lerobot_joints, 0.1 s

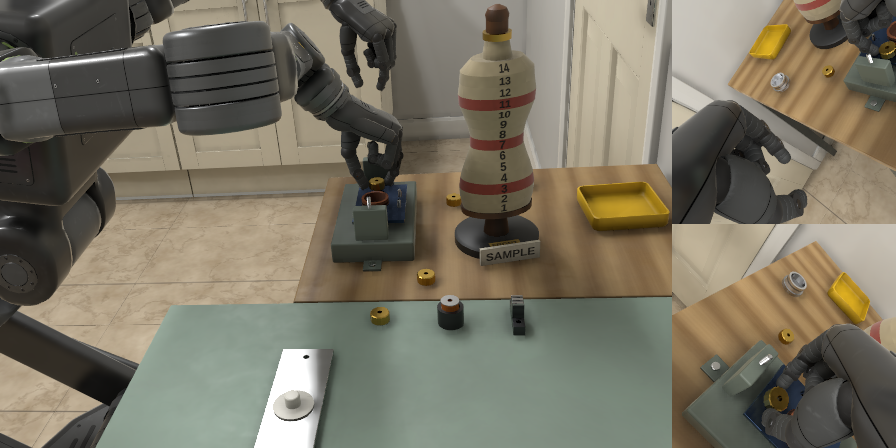R joints 107 18 -104 112 54 -72 90, 473 32 60, -1 0 -100, 97 25 -1, 11, tips 16 29 124, 16 66 125, 6 45 63, -10 42 56, -22 41 51. L joints 111 73 -94 124 82 -59 24, 456 242 139, 0 0 -100, -86 51 0, 16, tips 15 -25 124, 15 -68 125, 7 -44 74, -10 -40 66, -22 -39 59. Torso joints 181. Base. Camera 560 -923 518, -14 87 -48, 99 10 -10
{"right_j1.pos": 107.0, "right_j2.pos": 17.8, "right_j3.pos": -104.4, "right_j4.pos": 112.2, "right_j5.pos": 54.5, "right_j6.pos": -72.0, "right_j7.pos": 89.5, "right_grip.pos": 11, "right_thumb_x.pos": 16.1, "right_thumb_y.pos": 29.3, "right_thumb_z.pos": 124.1, "right_index_x.pos": 15.5, "right_index_y.pos": 65.9, "right_index_z.pos": 125.1, "right_middle_x.pos": 6.4, "right_middle_y.pos": 44.6, "right_middle_z.pos": 62.9, "right_ring_x.pos": -10.4, "right_ring_y.pos": 42.5, "right_ring_z.pos": 56.3, "right_little_x.pos": -21.8, "right_little_y.pos": 41.4, "right_little_z.pos": 51.4, "left_j1.pos": 110.8, "left_j2.pos": 73.2, "left_j3.pos": -94.1, "left_j4.pos": 124.4, "left_j5.pos": 82.5, "left_j6.pos": -59.1, "left_j7.pos": 23.8, "left_grip.pos": 17, "left_thumb_x.pos": 15.3, "left_thumb_y.pos": -25.1, "left_thumb_z.pos": 124.4, "left_index_x.pos": 15.2, "left_index_y.pos": -68.4, "left_index_z.pos": 125.5, "left_middle_x.pos": 6.6, "left_middle_y.pos": -43.7, "left_middle_z.pos": 74.2, "left_ring_x.pos": -10.0, "left_ring_y.pos": -40.4, "left_ring_z.pos": 65.7, "left_little_x.pos": -21.5, "left_little_y.pos": -39.2, "left_little_z.pos": 59.4, "t1.pos": 181.4, "forward.pos": 0.0, "left.pos": 0.0, "turn_left.pos": 0.0}

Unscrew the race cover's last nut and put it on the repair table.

{"right_j1.pos": 105.5, "right_j2.pos": 7.7, "right_j3.pos": -102.6, "right_j4.pos": 105.1, "right_j5.pos": 59.9, "right_j6.pos": -93.6, "right_j7.pos": 117.1, "right_grip.pos": 11, "right_thumb_x.pos": 16.0, "right_thumb_y.pos": 29.4, "right_thumb_z.pos": 124.0, "right_index_x.pos": 15.6, "right_index_y.pos": 65.2, "right_index_z.pos": 124.9, "right_middle_x.pos": 6.4, "right_middle_y.pos": 44.3, "right_middle_z.pos": 63.0, "right_ring_x.pos": -10.6, "right_ring_y.pos": 42.7, "right_ring_z.pos": 56.1, "right_little_x.pos": -21.4, "right_little_y.pos": 41.4, "right_little_z.pos": 51.2, "left_j1.pos": 110.6, "left_j2.pos": 73.1, "left_j3.pos": -94.3, "left_j4.pos": 124.3, "left_j5.pos": 82.3, "left_j6.pos": -58.9, "left_j7.pos": 23.9, "left_grip.pos": 16, "left_thumb_x.pos": 15.4, "left_thumb_y.pos": -25.3, "left_thumb_z.pos": 124.4, "left_index_x.pos": 15.1, "left_index_y.pos": -67.9, "left_index_z.pos": 125.4, "left_middle_x.pos": 6.5, "left_middle_y.pos": -43.8, "left_middle_z.pos": 74.4, "left_ring_x.pos": -10.0, "left_ring_y.pos": -40.4, "left_ring_z.pos": 65.4, "left_little_x.pos": -21.3, "left_little_y.pos": -39.3, "left_little_z.pos": 59.5, "t1.pos": 182.6, "forward.pos": 0.0, "left.pos": 0.0, "turn_left.pos": 0.0}
